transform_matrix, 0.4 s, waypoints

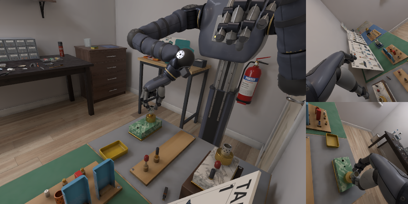R 493 -102 105, 0 0 -100, 70 -71 0, 13, tips 15 34 124, 24 61 125, 6 62 125, -10 41 57, -22 41 52. L 609 164 388, 17 0 -99, -99 0 -17, 96, tips 15 12 123, 21 -106 124, 4 -106 125, -13 -107 122, -28 -104 102. Camera 940 250 404, -71 -56 -44, -64 76 7
right matrix: 0.712 0.702 0.005 0.493 0.702 -0.712 0.003 -0.102 0.006 0.001 -1.000 0.105; gripper: 0.013; thumb: 0.015 0.034 0.124; index: 0.024 0.061 0.125; middle: 0.006 0.062 0.125; ring: -0.010 0.041 0.057; little: -0.022 0.041 0.052
left matrix: 0.002 -0.985 0.172 0.609 -1.000 -0.002 0.001 0.164 -0.001 -0.172 -0.985 0.388; gripper: 0.096; thumb: 0.015 0.012 0.123; index: 0.021 -0.106 0.124; middle: 0.004 -0.106 0.125; ring: -0.013 -0.107 0.122; little: -0.028 -0.104 0.102

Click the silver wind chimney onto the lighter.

right matrix: 0.710 0.705 0.003 0.493 0.705 -0.710 -0.002 -0.107 0.001 0.004 -1.000 0.099; gripper: 0.000; thumb: 0.016 0.045 0.120; index: 0.023 0.055 0.123; middle: 0.006 0.056 0.122; little: -0.021 0.041 0.051
left matrix: 0.003 -0.985 0.172 0.610 -1.000 -0.002 0.001 0.165 -0.001 -0.172 -0.985 0.387
